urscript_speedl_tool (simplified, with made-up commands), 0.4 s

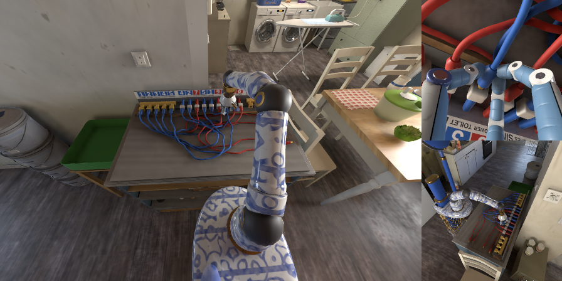R 98 593 682, 2 97 23, -100 1 2, 12, tips 0 -18 145, 13 7 142, 3 9 139. Base. Head -4 53. Camera 651, 0 80 60, 100 0 0

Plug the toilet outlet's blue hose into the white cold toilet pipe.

speedl(in_tool([-0.034, 0.011, 0.008, 0.05, -0.01, 0.19]), a=5)
rq_move(181)
set_thumb([0.000, 0.025, -0.032])
set_index([-0.025, -0.014, -0.045])
set_middle([0.025, -0.012, -0.044])
set_base([-0.001, 0.000, -0.001])
set_head([0.00, 0.00])
